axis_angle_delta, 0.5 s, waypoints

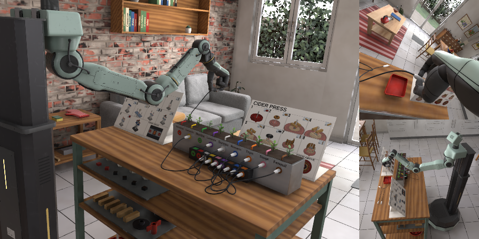R 798 -297 1141, -4 -8 -100, 90 -43 0, 0, tips 22 43 128, 25 68 130, 8 54 76, -13 51 68. Base. Camera -738 -1023 1468, 82 50 -28, 54 -84 5

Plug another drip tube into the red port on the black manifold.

position: 0.0 0.0 13.1; gripper: 0.0; thumb: 0.4 1.6 -0.8; index: 0.4 -1.7 -1.1; middle: 0.0 0.0 0.0; ring: 0.0 -0.1 0.0
base: 0.0 0.0 0.0
